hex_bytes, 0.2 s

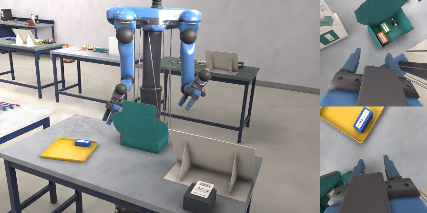R -311 771 1815, -39 89 -25, -56 -1 83, 54. L 167 630 1755, -53 80 -28, -45 2 89, 70. Base. Camera 894, 1 34 94, 100 -4 0

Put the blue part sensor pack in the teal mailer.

A6C88A94770874295B6DB800800800800800800423800800800
